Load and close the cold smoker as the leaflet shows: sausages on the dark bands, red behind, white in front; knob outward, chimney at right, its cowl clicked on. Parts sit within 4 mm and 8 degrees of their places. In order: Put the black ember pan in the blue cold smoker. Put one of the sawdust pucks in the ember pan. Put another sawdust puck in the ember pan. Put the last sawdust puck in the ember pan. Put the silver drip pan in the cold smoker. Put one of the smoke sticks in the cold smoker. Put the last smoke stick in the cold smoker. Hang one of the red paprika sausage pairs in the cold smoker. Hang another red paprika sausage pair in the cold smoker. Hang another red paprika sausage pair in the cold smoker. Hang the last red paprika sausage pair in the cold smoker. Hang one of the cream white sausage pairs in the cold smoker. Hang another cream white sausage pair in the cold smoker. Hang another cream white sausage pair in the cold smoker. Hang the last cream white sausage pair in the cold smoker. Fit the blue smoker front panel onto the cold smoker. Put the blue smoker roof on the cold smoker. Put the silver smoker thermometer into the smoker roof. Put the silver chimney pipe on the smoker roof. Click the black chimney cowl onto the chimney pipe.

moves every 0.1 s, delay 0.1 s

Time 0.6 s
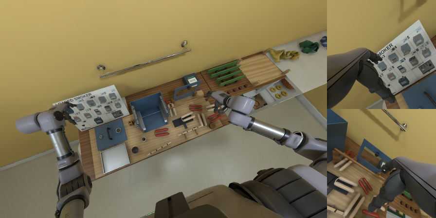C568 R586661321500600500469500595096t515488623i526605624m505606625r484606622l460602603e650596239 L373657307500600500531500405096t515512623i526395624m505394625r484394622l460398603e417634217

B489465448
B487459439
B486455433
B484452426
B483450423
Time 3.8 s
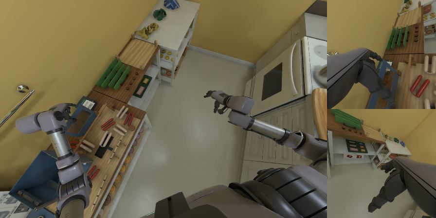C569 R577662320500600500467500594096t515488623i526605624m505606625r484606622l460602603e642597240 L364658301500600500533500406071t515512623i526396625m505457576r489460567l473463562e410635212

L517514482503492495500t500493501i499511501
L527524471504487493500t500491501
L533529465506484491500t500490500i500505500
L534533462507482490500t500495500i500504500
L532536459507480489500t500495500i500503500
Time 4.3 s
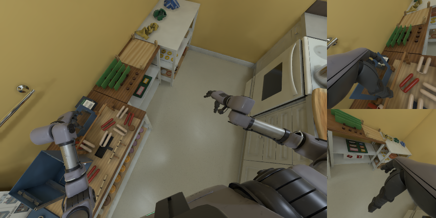C569 R577662320500600500467500594096t515488623i526605624m505606625r484606622l460602603e642597240 L374666290508599507549502413054t515501624i525408626m505457575r489460566l473463560e415642195

L526540460507479488500t500494500i500505500m500500499r500500499l500500499
L517543462507479488500t500499500i500501500m500500499l500500499
L506547463507479488500t500499500m500499500l500499500
L497549465508479488500m500500501
L488548470507480489500l500500501
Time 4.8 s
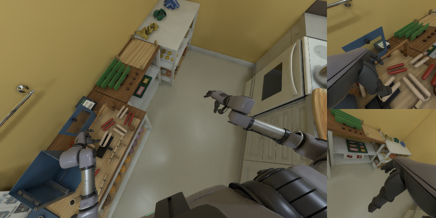C569 R577662320500600500467500594096t515488623i526605624m505606625r484606622l460602603e642597240 L386690268524593528580497441047t515496624i524412626m505456574r489460566l473462559e428645163

L482546473506481489500r500500501
L482536481505486492500
L485525488504490495500
L492513494
L498504498500498500500
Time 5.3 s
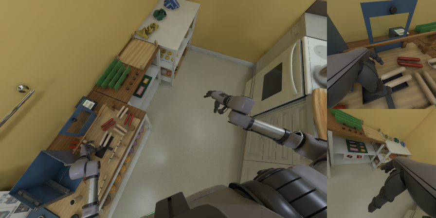C569 R577662320500600500467500594096t515488623i526605624m505606625r484606622l460602603e642597240 L378709258528585544592488463047t515496624i524412626m505457575r489460566l473462560e428643160

hold
hold
hold
hold
hold
L502510504
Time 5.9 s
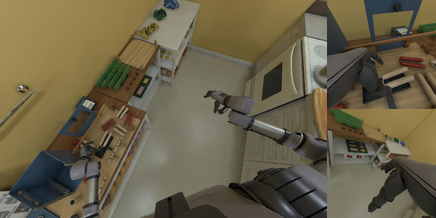C569 R577662320500600500467500594096t515488623i526605624m505606625r484606622l460602603e642597239 L378710258528585544593488464047t515496624i524412626m505457575r489460566l473462560e428644160

L504521507499500501500
L505527508499500502500
L505526507t500499500i500502500
L504522506499500501500t500495500i500505500
L503517505t500489500i499510500m500500498r500500499l500500499
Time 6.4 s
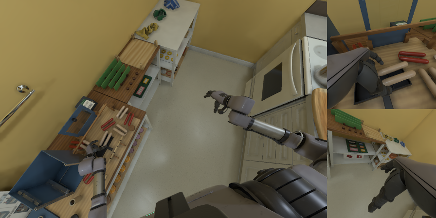C569 R577662320500600500467500594096t515488623i526605624m505606625r484606622l460602603e642597239 L380721261526586543593490464046t515495624i524413626m505457575r489460566l473462560e433648168

L501509502t499500500i500501500m500500499
Lt500501500i500501500
Lt500502500i500498500m500500501
Li500499500
hold
Lr500500501
hold
L499500499
hold
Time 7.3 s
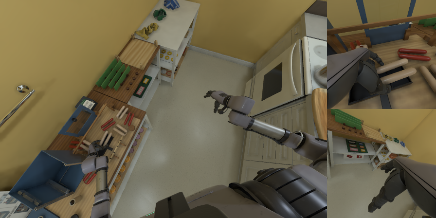C569 R577662320500600500467500594096t515488623i526605624m505606625r484606622l460602603e642597240 L381724262526587542593490464040t515491624i524416626m505457574r489460566l473462559e435649171

hold
hold
Lt500499500i500502500
Lt500496500i500505500
hold
Lt500497500i500505500
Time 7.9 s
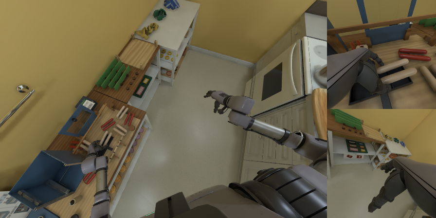C569 R577662320500600500467500594096t515488623i526605624m505606625r484606622l460602603e642597240 L380724262526587542593490464035t515489624i523420626m505457574r489460566l473462559e435649171

Lt500502500i500501500
Lt500497500i500504500m500500499r500500498l500500499
Lm500500497r500500497l500500498
Lt500495500i500505500r500500497l500500498
Lm500500497r500500497l500500498
Lm500500497l500499498
Li500505499m500500497r500499498
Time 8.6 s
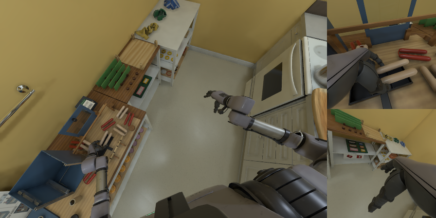C569 R577662320500600500467500594096t515488623i526605624m505606625r484606622l460602603e642597240 L380724262526587542593490464034t515489625i523422626m505456571r489460562l473462556e435649171

hold
L501496502497500501500
L501491503494500503500
L501488504493501503500
L501487504492501503500
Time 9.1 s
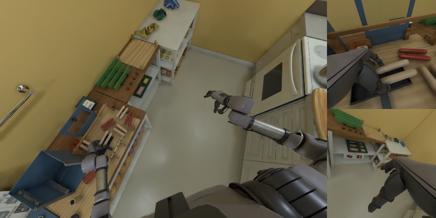C569 R577662320500600500467500594096t515488623i526605624m505606625r484606622l460602603e642597240 L381722262524590537593490465034t514489625i523422626m505456568r488459561l473461555e436649172

L502487505491501504500
L502488506490501505500
L503489508489501505500
L503489510487502506500
L504489511485502506500
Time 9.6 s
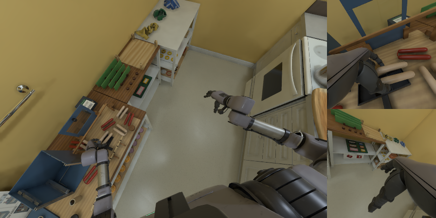C569 R577662320500600500467500594096t515488623i526605624m505606625r484606622l460602603e642597240 L381716264518596522593491465034t514489625i523422626m505456568r488459561l473461555e438650176

L504489510485501507500
L504489510485501507500
L504490511485502507500
L505490514484502507500
L506490515483502507500
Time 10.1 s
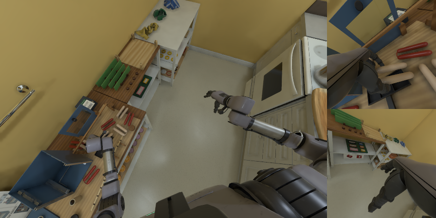C569 R577662320500600500467500594096t515488623i526605624m505606625r484606622l460602603e642597240 L383710269504600492593493464034t514489625i523422626m505456568r488459561l473461555e445652195

L506490517482502507500t502495500l500500499
L506490516483502507500
L506485516484502508500
L506478515485501507500
L504467512487501506500
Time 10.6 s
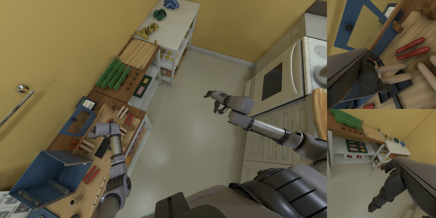C569 R577662320500600500467500594096t515488623i526605624m505606625r484606622l460602603e642597239 L386703276490592462593495463034t516489625i523422626m505456568r488459561l473461555e450648215

L501458507490501504500
L496449501493500502500
L490445497495498500500
L481443495496497500500
L473449495495497500500t500495500i500504500
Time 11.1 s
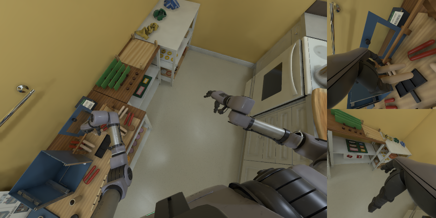C569 R577662320500600500467500594096t515488623i526605624m505606625r484606622l460602603e642597239 L384678278486585450593494464034t516489625i523422626m505456568r488459561l473461555e447645222

L462463498495497500500
L456479501496497500500
L461493501497498500500
L473503501498499500500
L487505501
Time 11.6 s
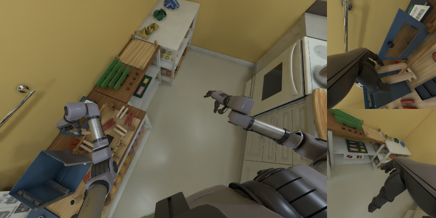C569 R576662320500600500467500594096t515488623i526605624m505606625r484606622l460602603e642597239 L365665277489581443595491469034t515488625i523422626m505456568r488459561l473461555e431638228

hold
hold
hold
hold
hold
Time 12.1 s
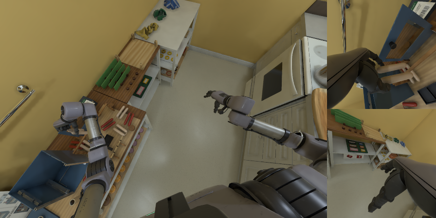C569 R577662320500600500467500594096t515488623i526605624m505606625r484606622l460602603e642597240 L363665277489581443595491469034t515488625i523422626m505456568r488459561l473461555e431638228

Lt499496499
hold
hold
L500503501496499502500t501494500i500506499
L500507502493497504500t501493500i499507499m500500498r500500498l500500499
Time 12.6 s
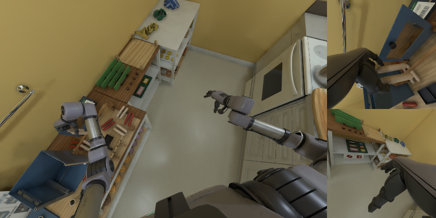C569 R577662320500600500467500594096t515488623i526605624m505606625r484606622l460602603e642597240 L362666277489581442595492470034t514488624i523422626m505456568r488459561l473461555e431638229

L500510502492497505500t501492500i499508499l500499499
L500512501492497505500m500499498r500499498l500499498
L500521501494497504500m500499498r500499498
L500530501496499502500
L500534500
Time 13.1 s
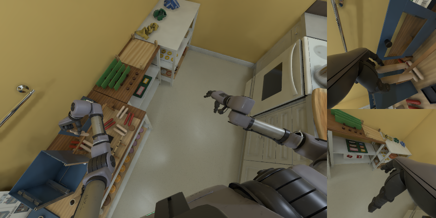C569 R577662320500600500467500594096t515488623i526605624m505606625r484606622l460602603e642597239 L362672277486572432597495476034t514488624i523423626m505456566r488458558l472461553e432635234

L500535500500500500500
L500536500
L500534501
L500530500
L500524500
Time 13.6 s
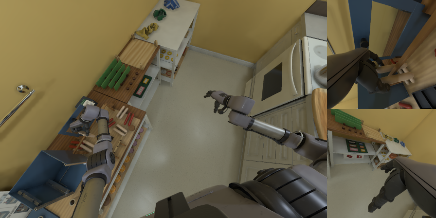C569 R577662320500600500467500594096t515488623i526605624m505606625r484606622l460602603e642597239 L363692277486570430597495476034t514488624i523423626m505455565r488458557l472461552e432631239

L500518500
L500514501
hold
L499502501
hold
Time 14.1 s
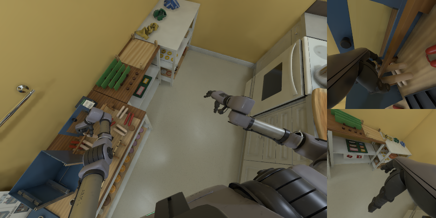C569 R577662320500600500467500594096t515488623i526605624m505606625r484606622l460602603e642597240 L363700277486571431597495476034t514488624i523423626m505455565r488458557l472461552e431628242

Lt502492499
L500499500
hold
hold
L500500500t501494500i500506499
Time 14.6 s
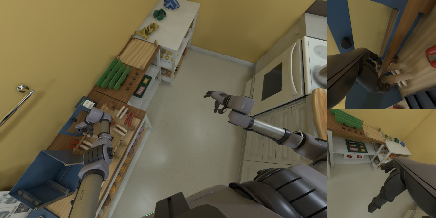C569 R577662320500600500467500594096t515488623i526605624m505606625r484606622l460602603e642597240 L362700277486571431597495476034t515488624i523423626m505455565r488458557l472461552e431628242

Lt500498500i500502500
Lt500501500i500499500
hold
Lt500501500i500499500
Lt500501500i500499500
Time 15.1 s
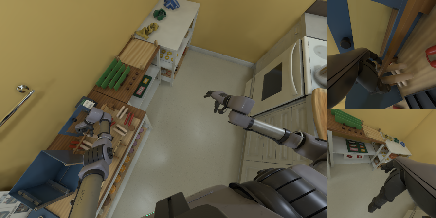C569 R577662320500600500467500594096t515488623i526605624m505606625r484606622l460602603e642597240 L362700277486571431597495476036t515489624i523421626m505455565r488458557l472461552e431628242

Lt500503500i500497500
Lt500506500i501493500m500501503r500501502l500501502
Lt500504500m500501505r500501505l500501504
Lm500500506r500501505l500501505
L500498500m500500505r500501505l500501504
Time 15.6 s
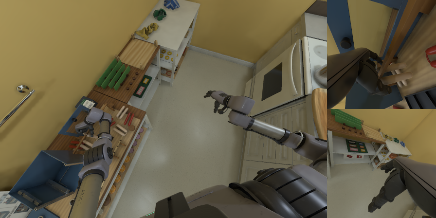C569 R577662320500600500467500594096t515488623i526605624m505606625r484606622l460602603e642597240 L362700277486571431597495476044t515494624i524414626m505456570r489459562l473462556e431628242

L500488500t500499500m500500504r500501504l500501503
L500477500
L500473500
L500477499m500500501
L500487499
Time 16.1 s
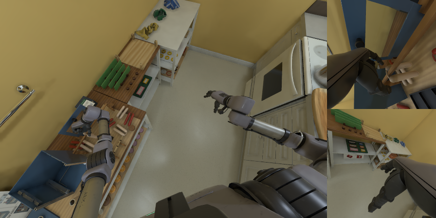C569 R577662320500600500467500594096t515488623i526605624m505606625r484606622l460602603e642597240 L362691277486571431597495476044t515493624i524413626m505456574r489460566l473463559e432632238

hold
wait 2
Lt500501500i500499500m500500501
Lt500505501i501494501m500499512
Lt500511500i501490500m500491531
L500499500t500515499i501486499m500462546
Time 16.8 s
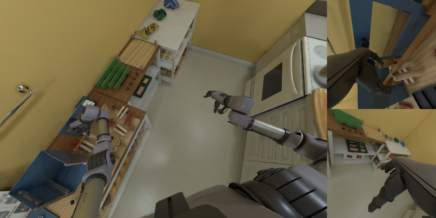C569 R577662320500600500467500594096t515488623i526605624m505606625r484606622l460602603e642597240 L362689277486571431597495476049t515497625i525409626m505457583r489460566l473463559e432633236

Lt500513498m500441535
L500500500i501492498m500456515
Lm500473501
hold
hold
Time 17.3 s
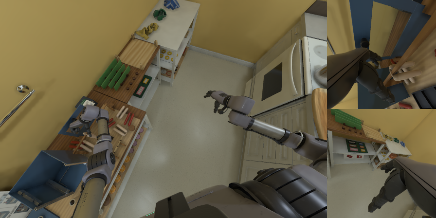C569 R577662320500600500467500594096t515488623i526605624m505606625r484606622l460602603e642597239 L362688277486571431597495476096t515512623i526394624m505396625r489460566l473463559e432633236

L504499497502500500500t500493501i499506501m500504500
L509497493504501499500t500490501i499510501m500508500
L515496488507501498500t500488501i499511501m500511500
L519495485510501497500t500489500i499510500m500511500
L522497481512502497500t500490500i499510500m500511500
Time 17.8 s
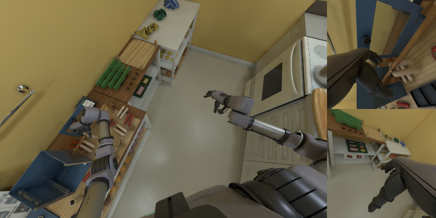C569 R577662320500600500467500594096t515488623i526605624m505606625r484606622l460602603e642597240 L366687275486575436597496474084t515502624i525404625m505402625r489460566l473463559e435639229

L525499478514502496500t500493500i499510500m500510500
L529505475517503495500t500493500i500505500m500505500
L531511474519504494500t500494500i500505500m500505500
L531520473521504494500t500499500i500501500m500501500
L530528473523503494500t500491500i500505500m500505500r500500499l500500499
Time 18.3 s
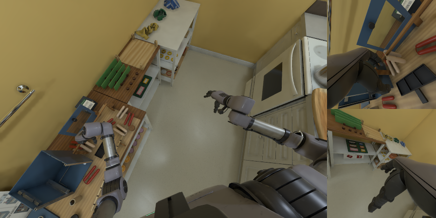C569 R577662320500600500467500594096t515488623i526605624m505606625r484606622l460602603e642597240 L382690262491593464594496467057t515488624i524418625m505416625r489460566l473463559e448652196

L525534476522503494500t500499500i500501500m500501500r500500501l500500501
L520536481520503494500t500497500i500502500m500502500r500500501
L513529488515502495500t500503500i500499500l500500501
L507521493509501497500
L502511498505501499500
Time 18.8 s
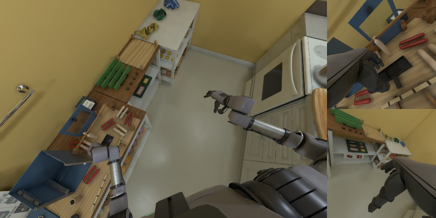C569 R577662320500600500467500594096t515488623i526605624m505606625r484606622l460602603e642597240 L394706253500600497592499462052t515486624i524420625m505419625r489460566l473463560e454652172

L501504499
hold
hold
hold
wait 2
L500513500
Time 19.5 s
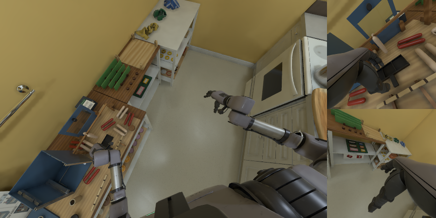C569 R577662320500600500467500594096t515488623i526605624m505606625r484606622l460602603e642597240 L394708253500600500592500461053t515487624i524419625m505419625r489460566l473463560e454652171

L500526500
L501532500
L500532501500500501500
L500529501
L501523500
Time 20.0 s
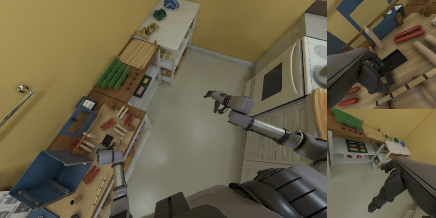C569 R577662320500600500467500594096t515488623i526605624m505606625r484606622l460602603e642597239 L394722253499600500592500461053t515487624i524419625m505419625r489460566l473463560e454652175

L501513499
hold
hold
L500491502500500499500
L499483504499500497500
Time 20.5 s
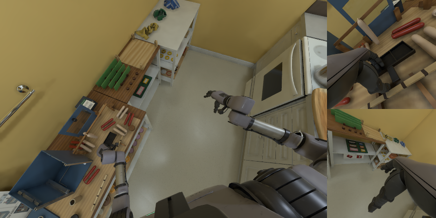C569 R577662320500600500467500594096t515488623i526605624m505606625r484606622l460602603e642597240 L394727253499600500592501461053t515487624i524419625m505419625r489460566l473463560e454653176

L499485509497500493500
L499492514495500490500
L499498517495500489500
L498502516495500489500
L495507511497500493500
